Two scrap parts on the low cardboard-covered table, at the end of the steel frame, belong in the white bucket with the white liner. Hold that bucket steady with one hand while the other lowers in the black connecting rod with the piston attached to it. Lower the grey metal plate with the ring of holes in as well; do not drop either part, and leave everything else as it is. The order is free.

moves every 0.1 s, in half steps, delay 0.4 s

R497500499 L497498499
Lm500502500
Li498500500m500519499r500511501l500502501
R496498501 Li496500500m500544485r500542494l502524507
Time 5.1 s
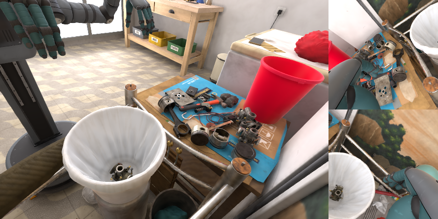C539 R437535341500600500573500431096t515488623i521606624m504606625r487607622l472604602e370502314 L474544430500600500427500569096t515512623i521394624m504394625r487393622l472396602e428544480

Li495500500m502556462r502564467l506554496
Lm502543456r503553448l507562468
Li498500500m502519468r502525453l504539454
Lm501505486r501504475l501512464
L496500501m500501494l501500485
Lm500500495r500499497l501500497
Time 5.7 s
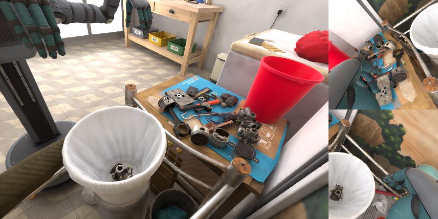C539 R437535341499600500573500431096t515488623i521606624m504606625r487607622l472604602e370502314 L474544430500600500427500569076t515512623i517395624m505446601r488448604l476435606e428544480

Lr500500498l501500498
L501500502500498500500l500500498
L501502504498496501500
L505504507496492501500l500500498
L508506510494490502500e499512498
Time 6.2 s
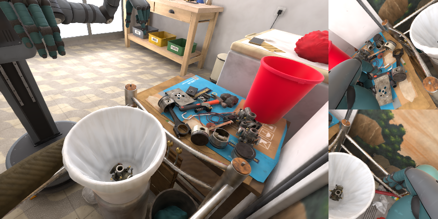C539 R437535341499600500573500431096t515488623i521606624m504606625r487607622l472604602e370502314 L474544431500600500427500569071t515512623i516395624m506457575r490460567l479461563e428544480

L509510514491486505500e501520496
L512514515491484505500e499522496
L514518516490482508500e499520496
L516522515488480509500e497522497
L519526517488478509500e498526494
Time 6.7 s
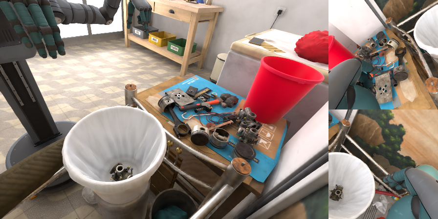C539 R437535341500600500573500431096t515488623i521606624m504606625r487607622l472604602e370502314 L476545432498600496423501564072t515512623i516395624m506456574r490460566l478461560e428545480

L522530513486478509500e497530492
L523536511485478512500e502534487
L524542506486476514500e504538482
L523546500484476514500e507540478
L524548491485478516500e509542473
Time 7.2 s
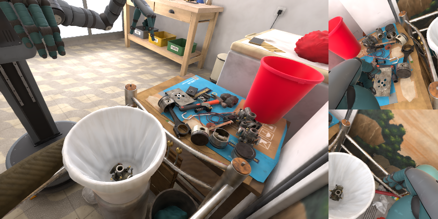C539 R437535341500600500573500431096t515488623i521606624m504606625r487607622l472604602e370502314 L481551436492598484412500548072t515512623i516395624m506456574r490460566l478461560e427552479

L526552484485478516500e512540468
L526552473485480516500e515538465
L526552461485482518500e519538459
L526550448486486520500e523534451
L524546438487488517500e525532446
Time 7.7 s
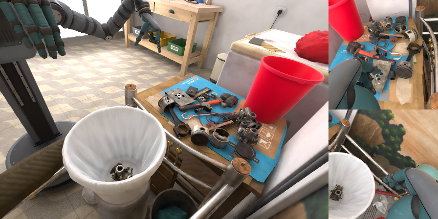C539 R437535341500600500573500431096t515488623i521606624m504606625r487607622l472604602e370502314 L488564435482593467404492528072t515512623i516395624m506456574r490460566l478461560e428563473

L523542428489490517500e528528441
L523534417493492515500e530522436
L522524407494494513500e532514431
L519516400495496510500e532508429
L515504395498498507500e532500429
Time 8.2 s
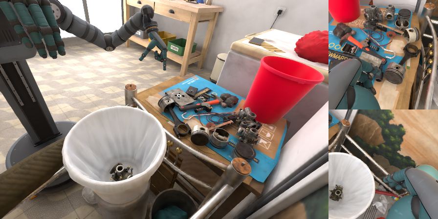C539 R437535341500600500573500431096t515488623i521606624m504606625r487607622l472604602e370502314 L496578421472583452404477517072t515512623i516395624m506456574r490460566l478461560e434572461

L512494393501498504500e533492426
L511486396505498502500e531484427
L509480401508498499500
L510476411513496495500
L513478429519492493500
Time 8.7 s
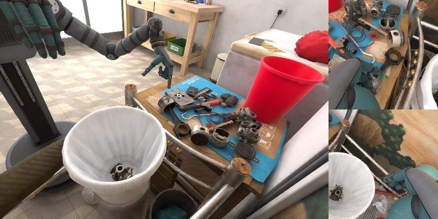C539 R437535341500600500573500431096t515488623i521606624m504606625r487607622l472604602e370502314 L501583394465578448407467514072t515512623i516395624m506456574r490460566l478461560e443575443

L516482450524488491500
L521486471528484490500e519460465
L526490490530480489500e517460477
L529492509529476487500e515464482
L530490519529476485500e512468485
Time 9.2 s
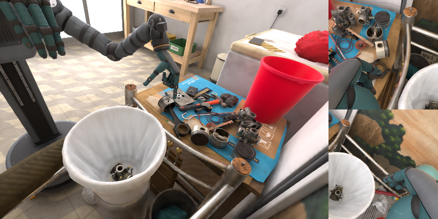C539 R437535341499600500573500431096t515488623i521606624m504606625r487607622l472604602e370502314 L506578370469585458405468506072t515512623i516395624m506456574r490460566l478461560e451568424

L530488525526476484500e510470488
L528486530526478484500e509472490
L524484530522480485500e507476491
L521484529521480486500e505478492
L518484525517482488500e504480494
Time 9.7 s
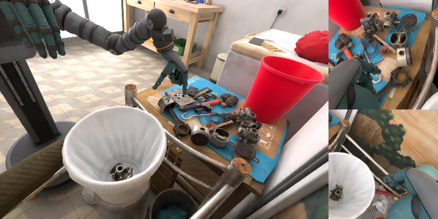C539 R437535341499600500573500431096t515488623i521606624m504606625r487607622l472604602e370502314 L515576371485597479404481478072t515512623i516395624m506456574r490460566l478461560e455558418

L515484522513486489500
L511486519512490491500
L507488512508494493500
L503492508505496496500
hold
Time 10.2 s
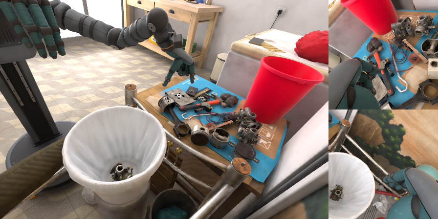C539 R437535341499600500573500431096t515488623i521606624m504606625r487607622l472604602e370502314 L522572380500600497409499459072t515512623i516395624m506456574r490460566l478461560e457552416

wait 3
L496498499
L494496500
L494498500
hold
hold
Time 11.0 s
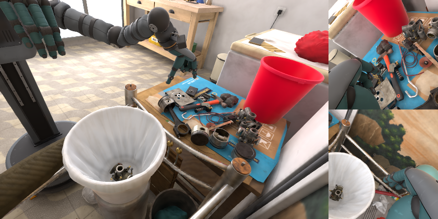C539 R437535341500600500573500431096t515488623i521606624m504606625r487607622l472604602e370502314 L524570382504600503411505455072t515512623i516395624m506456574r490460566l478461560e457550416

R497506497499496498500t500501500i500499500m500499500r500499500l500499500 L498500501t500499500i500501500
R496514495497490497500t500506501i500494501m500493500r500493500l500495503e490500489 L498506501t500494502i499506502
R496524489495482498500t500511501i500488501m500488500r500488500l500492504e481500482 L497514499t500489501i500511501
R496532484492476496500t500515501i500486501m500488500r500488500e480512473 L497520499499500498500t500485501i500515501
R495542481492470495500t500513500i500488500m500488500r500488500l501493503 L499524498t500488500i500512500
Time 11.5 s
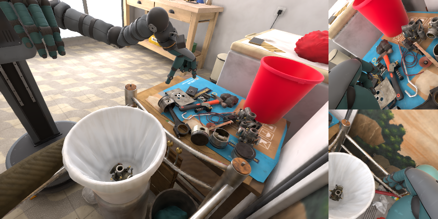C539 R437535341499600500573500431096t515488623i521606624m504606625r487607622l472604602e370502314 L524570382504600502411505455072t515512623i516395624m506456574r490460566l478461560e457550416

R495548481490466495500t500512500i500489500m500488500r500488500l501494503 L499528498t500490500i500511500
R494550479490464495500t500513500i500489500m500488500r500488500l500490503 L499530496t500489500i500512500
R494550479489464493500t500507500i500490500m500489500r500489500l500490502 L499530498t500487500i500512500
R494550479489464493500t500505500i500495500m500495500r500495500l500489501 L499528498t500489500i500505500
R494548479492464495500t500503500i500497500m500496500r500496500 L499528498t500498500i500505500
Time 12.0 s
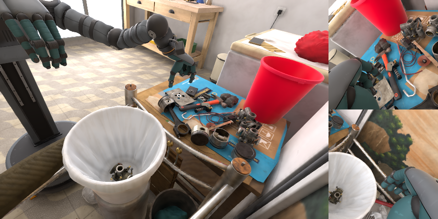C539 R437543338503600495584494446073t515503624i521590626m504593625r488593622l472596607e365504308 L524575382505600502411505455049t515497625i515410625m506456574r490460566l478461560e457552416

R496550478492466495500i500498500m500499500 L499528498t500498500
R496550478489466493500t500509499i500494499m500497499r500499500 L501530497t500502500i500501500
R494550479489464493500t500501500i500499500m500499500 L501530497t500493499i500507499m500500499r500499499l500500499
R494548479490464495500i500501500 L499528498t500498500i500501500m501500500r500499500
R494550477490464495500 L497528499t500495499i500505499m500500499
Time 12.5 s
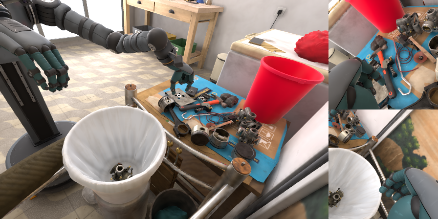C539 R437557331511599487597486479049t515514624i521578626m504579625r488579622l473579611e356515298 L525583381505600502411505455028t515483625i515423626m506456574r490460566l478461560e456556416

R494550477491466493500 L499530498t500501500i500497500m500500501r500500501l501500500
R496550476491466493500 L499530498
R496548478490466495500 L499528498
R496542482490468495500 L500522500
R495536485492472495500e491492499 L500516500
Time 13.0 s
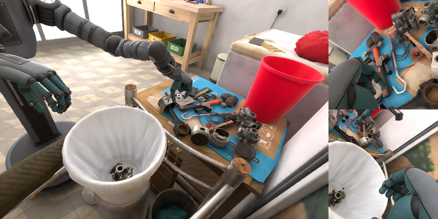C539 R437571325521596483597481515045t515517624i521577625m504577625r488578622l473580610e347526291 L526592380505600502411505455023t515480624i515428625m507456574r490459566l478461559e455559416

R496534489494476496500e509448507 L497512499
R498530490494478496500e528412519 L497510499
R498528490494480496500e546404532 L498508501
R495524485495484498500e550418539 L498504501
R493520488496488499500
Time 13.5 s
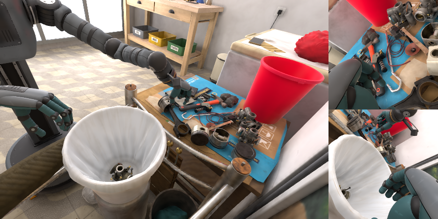C539 R436583320532593483587479545045t515517624i521577625m504577625r488578622l473580610e341531290 L527599380505600502411505455024t515481624i516425625m506456575r490460566l479461559e453562415

R495514491497490499500
hold
hold
hold
hold
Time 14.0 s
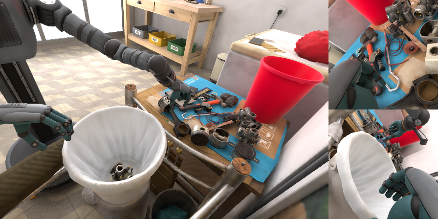C539 R436590316537591484577479560045t515517624i521577625m504577625r488578622l473580610e349511297 L527601380505600502411505455024t515481624i516425625m506456575r490460566l479461559e453563415

hold
R495500504
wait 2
R500510500 L499506503
R504520499 L498520501
R511532496 L497538499
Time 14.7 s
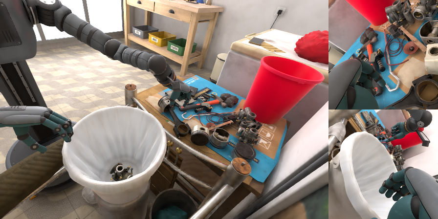C539 R436591316538591485575479563045t515517624i521577625m504577625r488578622l473580610e351509298 L527601380505600502411505455024t515481624i516425625m506456575r490460566l479461559e453563415

R515542495t500503500i500497500m500497500r500497500l500499500e517552488 L497550499500502500500t500497500i500502500e495508491
R517546494t500505500i500495500m500495500r500495500l500494500e517556489 L500554500t500496500i500504500
R514544493i500495500m500495500r500495500l500491500e520546497 L498550501
R513536495499500498500t500504500i500495500m500495500r500495500l500497500 L497540499t500497500m500500499
R509526497t500504500i500496500m500495500r500495500l500497499 L497530499t501490498i501509498m500500497r500500498l500500498
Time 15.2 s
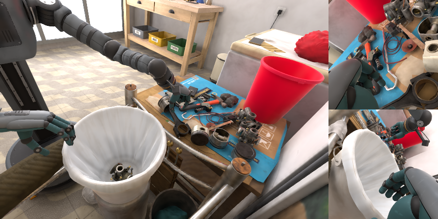C539 R438595315538591485575479562045t515517624i521577625m504577625r488578622l473580610e353513297 L527606380504600502411505455025t515481624i516425625m506456575r490460566l479461559e452564414

R504516499t500504500l500498499 L496520501t500499500i500501500m500500499r500500499l500500501
R502510499t500506499i500497500 L496510501t500494499i500507499m500500499r500500499l500500499
Rt500501500i500499500l500499500 L496504501t499505501i499496501m500500502r500500501l500500501
hold
Rt500499500
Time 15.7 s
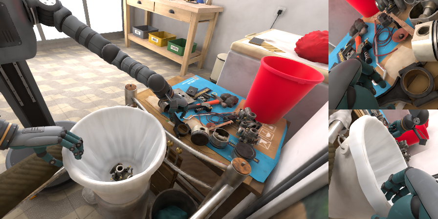C539 R442606314538591485575479563033t515522624i521570625m504570625r488571622l472573610e356525295 L527619379504600502411505455016t516475624i516431625m506456573r490460566l479461559e451567412

Rt500502500i500497500m500497500r500497500l500497500 Lt500498500i500501500
Rt500504500i500495500m500495500r500495500l500495500 Lt500495500i500504500
Rt500504500i500495500m500495500r500495500
Rt500504500i500495500m500495500r500495500l500495500 Lt500496500i500503500
Rt500504500i500495500m500495500r500495500l500495500 Lt500496500i500504500
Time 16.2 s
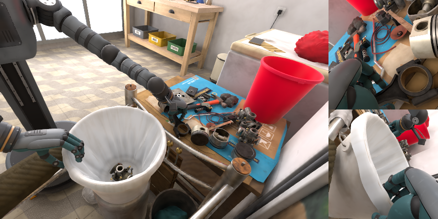C539 R443608313538591485575479563028t515525624i521568625m504568625r488569622l472571609e357526295 L527621379504600502411505455017t515476624i515430625m506457574r490460566l479461559e450567412

Ri500495500m500495500r500495500l500495500
Rt500504500i500495500m500495500r500495500l500495500 Lt500497500i500504500
Rt500504500i500495500m500495500r500495500l500495500 Lt500502500i500504500
Rt500504500i500494500m500495500r500494500l500495500 Lt500502500i500504500
Rt500504500i500494500m500495500r500494500l500495500 Li500504500
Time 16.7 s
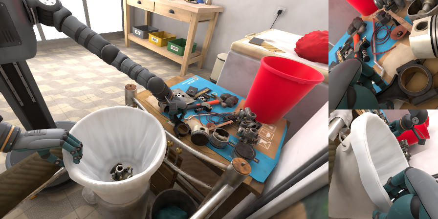C539 R443608313538591485575479563016t515531624i521561626m504561625r488562622l472564609e357526295 L527621379504600502411505455009t515470624i516435625m506457574r490460566l479461559e450567412

Rt500504500i500494500m500495500r500494500l501495500 Li500504500
Rt500504500i500493498m500494499r500494500l501495500 Li500504500
Rt499500500i500493498m500494499r500495499l500495500 Lt500496499i500503499
R496502499t501514496i499490497m500496498r500496499l500496500 Lt501485496i502513495m500500498r500500498l500500499
Rt503527489i498484493m501493496 Lt503473490i505523488m500500497r500500497l501500497
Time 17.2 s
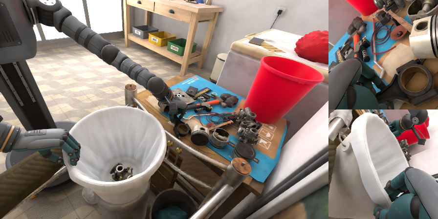C539 R443608313538591485575479562003t515536624i521554626m504554626r488554622l472556609e357526295 L527621379504600502411505455007t515471624i516440625m506457574r490460566l479461559e450567412

Rt504537482i497479490m501491494 Lt504467486i506530484
R496502499 Lm500500497r500500497
Rl501498499 Lm500500497r500500497l501500498
Lm500500497l500500498
Lm500500497r500500497l500500498
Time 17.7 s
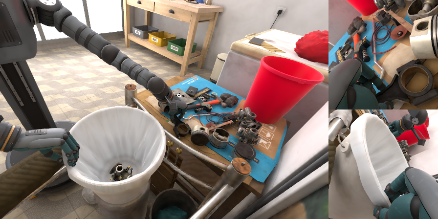C539 R443607314538591485575479563000t515536625i521551626m504550626r487549622l472551610e357526295 L527621380504600502411505455004t515469624i516443625m506456573r490460564l479461558e450567412

Li506530484m500500497l500500498
Lm500500497r500499497l500499498
hold
L497496499m500500497l500499498
L497494499r499499498
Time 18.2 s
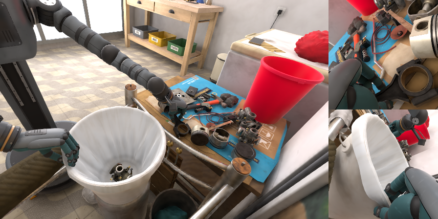C539 R443608313538591485575479563000t515537625i522551626m504550625r487549622l472551609e357526295 L527621379504600502411505455003t515468624i516443625m506456568r490460560l479461554e450567412

hold
Lm500499498l500499499
Lr500498499
hold
hold
L496492501
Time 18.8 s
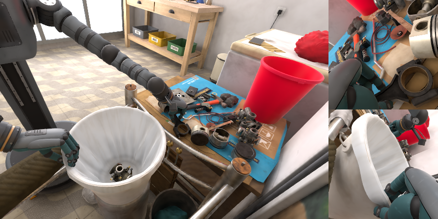C539 R443608313538591484575479563000t516537625i522551626m504550625r487549622l472550609e357526296 L527621379504600502411505455003t515468624i516443625m507455563r490458556l478459551e450567411

L496486501
L495476504
L496466506
L493452509
L490444514
L488442519
L487438524
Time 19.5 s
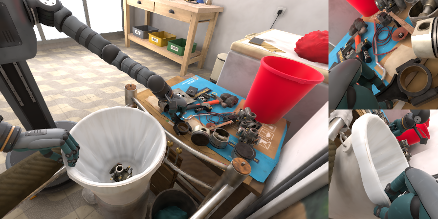C539 R443608313538591485575479563000t516537625i522552626m504550625r487549622l472550609e357526295 L527618380504600502411505455003t515468624i516443625m507455563r490457556l478459551e451567413

L484432527500500500500
L482428528496500499500
L486420526489500500500e509476537
L489408521483498500500e510470533
L491398516476496498500e510470526
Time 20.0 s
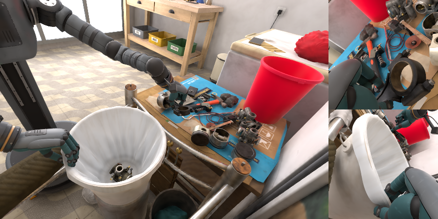C539 R443608313538591485575479563000t516537625i522552626m504550625r487549622l472550609e357526295 L525604384505600502411505455003t515468624i516444625m507455563r490457556l478459551e452566420

L493392515470496498500
L494398513470496498500
L495412508473496497500
L496434506480498499500
L495456504487498500500
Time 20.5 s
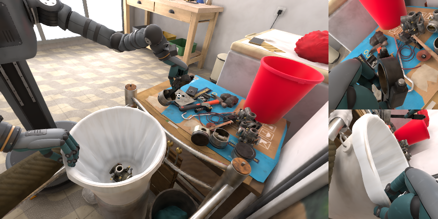C539 R443608313538591485575479563000t516537625i522552626m504550625r487549622l472550609e357526295 L522581390507599486411499454004t515468624i516444625m507455563r490457556l478459551e454560431

L495476504494498500500
hold
hold
hold
L490494491
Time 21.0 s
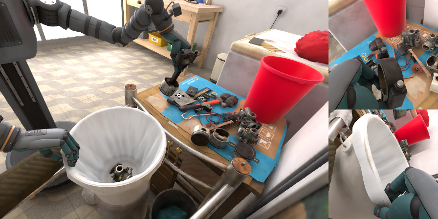C539 R443608313538591485575479563000t516537625i522552626m504550625r487549622l472550609e357526295 L522564391509594466413491452004t515468624i516444625m507455563r490457556l478459551e456555434

L482492479
L469492460
L457492445500498500500
L445492431500494500500
L438494423500490500500
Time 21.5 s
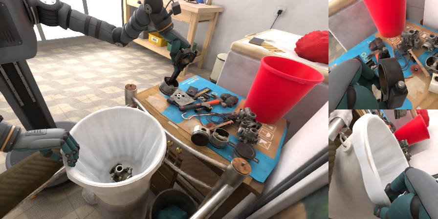C539 R443608313538591485575479563000t516537625i522552626m504550625r487549622l472550609e357526295 L521563389509594466413491452003t515468624i516443625m507455563r490457556l478459551e456555434

L439494420499488498500e504488452
L443492425499486498500e513454476
L442492429497484499500e517430481
L440494428498484501500e512422470
L441498426498484501500e504428447
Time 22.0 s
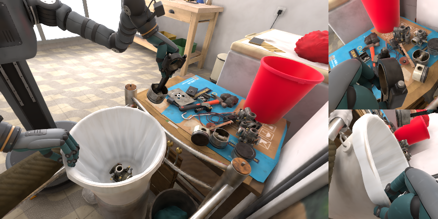C539 R443608313538591485575479563000t516537625i522552626m504550625r487549622l472550609e357526295 L508563372512593467415492447003t515468624i516443625m507455563r490457556l478459551e456557423

L441504426500482500500e495440434
L443516431500484500500e489458434
L454530442497490499500e486488443
L465550457498494501500e486516456
L476568475
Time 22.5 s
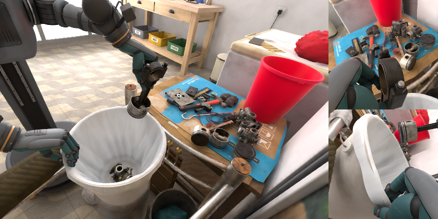C539 R443608313538591485575479563000t516537625i522552626m504550625r487549622l472550609e357526295 L493563350519593468424493435003t515468624i516443625m507455563r490457556l478459551e459541414

L487576488500500500500
L495578498
L496580501
L497580503t506468486i506529485e493536498
L497578503e492534501
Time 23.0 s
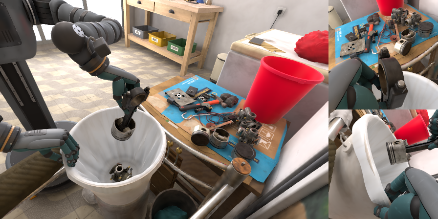C539 R443608313538591485575479563000t516537625i522552626m504550625r487549622l472550609e357526295 L483578338522593469429493430003t515468624i516444625m507455563r490457556l478459551e455540401

L497572503e490532497
L498566505e490530497
L499556509e491526499
L500548513e492524503
L501542515e495520504
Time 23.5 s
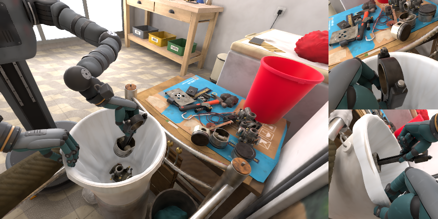C539 R443608313538591485575479563000t516537625i522552626m504550625r487549622l472550609e357526295 L483602338522593469429493430003t515468624i516443625m507455563r490457556l478459551e454552401

L501538515e495518504
L500532511e494514500
L498532507e492514496
L497530503e491514493
L496528501e490514491
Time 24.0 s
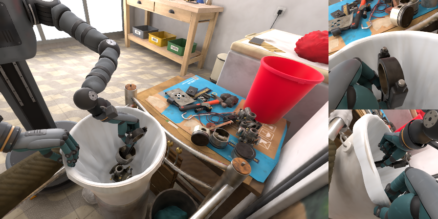C539 R443608313538591485575479563000t516537625i522552626m504550625r487549622l472550609e357526295 L484618340522593469429493430003t515468624i516443625m507455563r490457556l478459551e452559403

L496524499e491512488
L497520499
L497516497
L497510499
L498504501
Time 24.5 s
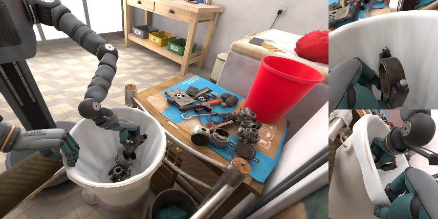C539 R443608313538591485575479563000t516537625i522552626m504550625r487549622l472550609e357526295 L484628341522593469429493430003t515468624i516443625m507455563r490457556l478459551e450563403

L499502503
hold
L496498501
hold
hold
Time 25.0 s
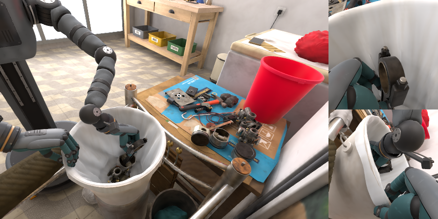C539 R443608313538591485575479563000t516537625i522552626m504550625r487549622l472550609e357526295 L484632340522592469429493430003t516468624i516443625m507455563r490457556l478459551e448566401

L498502501t502473489i505526488
Lt501488497i502511496
Lt500501500i500499500
L499500503t500501500i500499500
Lt500501500i500498500
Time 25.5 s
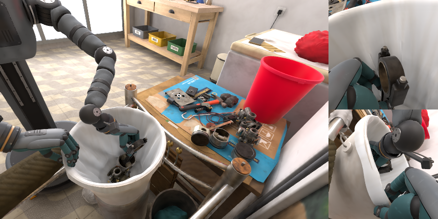C539 R443608313538591485575479563000t516537625i522552626m504550625r487549622l472550609e357526295 L484632340521592469429493430003t516468624i516443625m507455563r490457556l478459551e448566401

Lt500502500i500499500
Lt500504500i499496500m500500501
Lt499509500i499488500m500500502r500501502l501502503
Lt499509500i499484499m500501507r500502506l501502505
Li500485499m500501505r500502504l500501504
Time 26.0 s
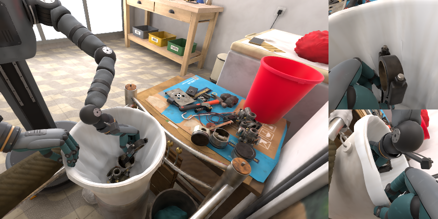C539 R443608313538591485575479563000t516537625i522552626m504550625r487549622l472550609e357526296 L484632341521593469429493430007t516470624i516440625m507455562r490457556l478459551e448566401

Li500491499m500501508r500502506l500501502
Lr500501505l500500502
Lt500499500i501501500m499500505
Lt500499500i501504500m499500503
Li501506500r500500501l501500502
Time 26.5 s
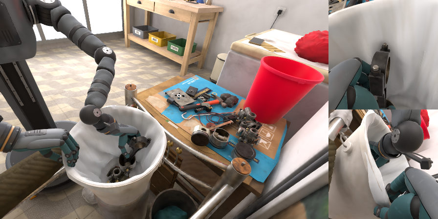C539 R443608313538591485575479563000t516537625i522552626m504550625r487549622l472550609e357526296 L484632341521593469429493430026t515480624i515421625m507456568r490459560l478460555e448566401

Li500506500r500500501
Li500505501
Li500504501l500500502
Li500504500l500500501
Li500504500
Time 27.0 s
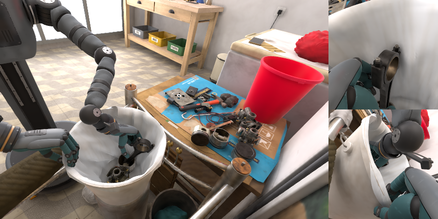C539 R443608313538591485575479563000t516537625i522552626m504550625r487549622l472550609e357526295 L484632340522593469429493430025t515479624i515423625m506456575r490460565l479461558e448566401

Lt500503500i500501500
L498496501t500508500i500494500
L498490501t500514500i499486500
L499482503t500517500i499479499
L499476503i500486499
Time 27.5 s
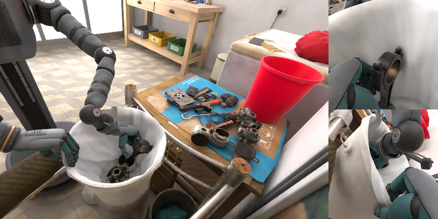C539 R443608313538591485575479563000t515537625i522552626m504550625r487549622l472550609e357526295 L484632340522593469429493430023t515479624i515426626m506457575r490460566l479461559e448566401

L498464501
L498452501i501500500m501500499
L501442502
L501434502e516466503
L501422502
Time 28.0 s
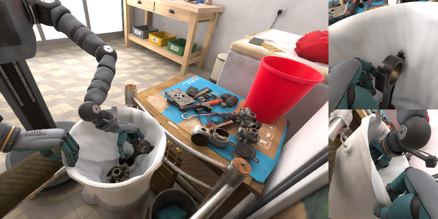C539 R443608313538591485575479563000t515537625i522552626m504550625r487549622l472550609e357526296 L483628341521593469429493430051t515497624i515407625m506456575r490460566l479461559e449565402

L501416502
L501414504
L501412502
L499422503
L499434503
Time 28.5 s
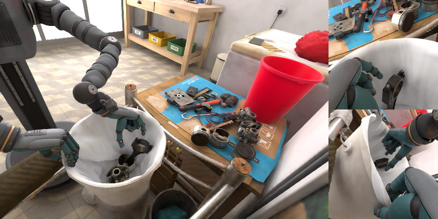C539 R443608313538591485575479563000t515537625i522552626m504550625r487549622l472550609e357526296 L484610341522592469429493430052t515499624i515407625m507456574r490460566l479461559e453557404

L501452502e504472494
L500468500
L498484501
hold
hold
